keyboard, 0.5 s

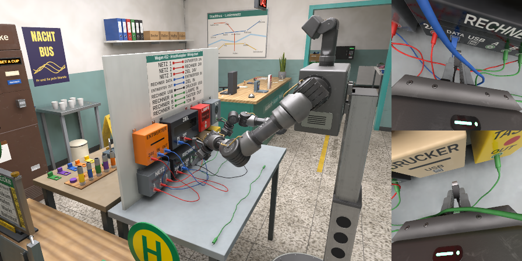R 160 674 1753, -38 90 22, 49 0 87, 15. L -25 674 1410, -52 80 29, 49 0 87, 15. Base. Camera 1622, -1 32 95, 100 3 0

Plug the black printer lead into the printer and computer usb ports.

R> a19 f15 s11 q1 x15 L> x15
